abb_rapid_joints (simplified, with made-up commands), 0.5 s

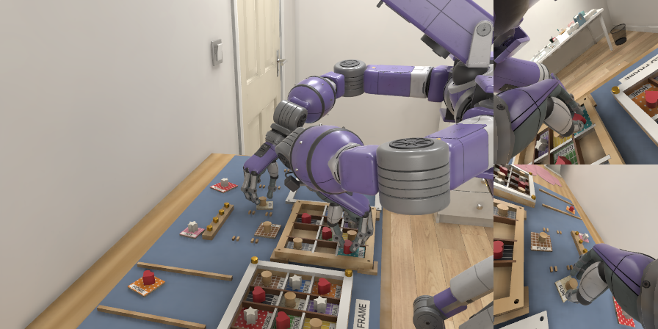R joints 123 20 -101 89 75 -45 28, 567 71 39, 0 0 -100, 65 76 0, 29, tips 15 24 124, 24 69 126, 7 69 125, -10 40 66. L joints 126 64 -104 116 119 -103 -127, 331 266 48, -1 -2 -100, 100 1 -1, 8, tips 15 -34 124, 24 -56 126, 6 -57 125, -10 -43 56. Torso joints 369. Base. Camera 289 1052 531, 29 -89 -37, -96 -29 -5
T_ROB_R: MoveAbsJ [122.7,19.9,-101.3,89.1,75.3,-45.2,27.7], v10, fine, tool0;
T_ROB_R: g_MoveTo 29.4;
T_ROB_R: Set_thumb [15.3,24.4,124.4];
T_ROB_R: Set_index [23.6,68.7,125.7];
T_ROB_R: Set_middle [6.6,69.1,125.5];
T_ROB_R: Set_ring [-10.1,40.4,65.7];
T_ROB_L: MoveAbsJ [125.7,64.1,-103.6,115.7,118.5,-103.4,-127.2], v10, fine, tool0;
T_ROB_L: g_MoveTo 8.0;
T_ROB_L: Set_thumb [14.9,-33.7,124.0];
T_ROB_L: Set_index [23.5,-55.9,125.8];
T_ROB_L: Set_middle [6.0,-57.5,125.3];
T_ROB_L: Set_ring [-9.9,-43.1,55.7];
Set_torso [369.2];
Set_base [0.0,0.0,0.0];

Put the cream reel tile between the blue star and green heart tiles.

T_ROB_R: MoveAbsJ [123.1,19.9,-101.0,89.3,75.5,-45.4,27.7], v10, fine, tool0;
T_ROB_R: g_MoveTo 29.7;
T_ROB_R: Set_thumb [15.2,24.5,124.4];
T_ROB_R: Set_index [23.7,68.6,125.7];
T_ROB_R: Set_ring [-10.1,40.4,65.8];
T_ROB_L: MoveAbsJ [127.8,62.3,-107.2,114.7,119.1,-102.4,-127.2], v30, fine, tool0;
T_ROB_L: g_MoveTo 0.0;
T_ROB_L: Set_thumb [16.0,-45.8,119.9];
T_ROB_L: Set_index [21.9,-48.3,123.1];
T_ROB_L: Set_middle [5.8,-50.8,122.5];
Set_torso [366.3];
Set_base [0.0,-0.2,0.0];
